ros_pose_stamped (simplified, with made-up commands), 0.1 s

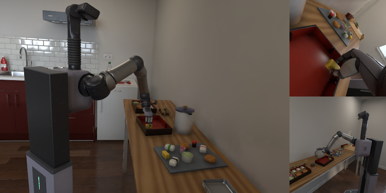R 462 -212 51, 0 0 -100, -61 -80 0, 10, tips 12 23 104, 12 56 105, 5 36 59, -8 35 52. Base. Camera -579 -908 557, 79 56 -25, 59 -80 7
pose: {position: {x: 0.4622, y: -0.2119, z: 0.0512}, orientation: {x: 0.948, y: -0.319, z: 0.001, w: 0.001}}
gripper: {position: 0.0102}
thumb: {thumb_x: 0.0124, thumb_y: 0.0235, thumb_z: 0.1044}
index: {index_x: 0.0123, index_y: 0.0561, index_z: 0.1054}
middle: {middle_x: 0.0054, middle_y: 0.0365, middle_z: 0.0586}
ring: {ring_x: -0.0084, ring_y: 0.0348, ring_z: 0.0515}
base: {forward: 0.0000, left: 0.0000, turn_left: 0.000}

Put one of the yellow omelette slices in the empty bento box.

pose: {position: {x: 0.4612, y: -0.2118, z: 0.0363}, orientation: {x: 0.948, y: -0.319, z: 0.000, w: -0.003}}
gripper: {position: 0.0000}
thumb: {thumb_x: 0.0126, thumb_y: 0.0271, thumb_z: 0.1037}
index: {index_x: 0.0127, index_y: 0.0519, index_z: 0.1046}
middle: {middle_x: 0.0053, middle_y: 0.0365, middle_z: 0.0585}
ring: {ring_x: -0.0083, ring_y: 0.0348, ring_z: 0.0515}
base: {forward: -0.0001, left: -0.0001, turn_left: 0.000}
